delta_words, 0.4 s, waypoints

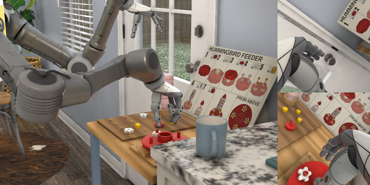R 81 416 1254, 0 100 0, 74 0 67, 49, tips 13 18 134, 26 83 135, 7 83 136, -10 43 71. L 33 196 1785, 12 95 30, -97 18 -18, 104, tips 9 10 133, 25 -112 135, 6 -113 135, -11 -113 131. Base. Camera 508, 0 25 97, 100 1 0

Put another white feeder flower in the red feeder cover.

R left 33 down 3 away 145 ccw 19 close 1t500500500i500500500m500500500r500500499 L right 0 tipaway 0
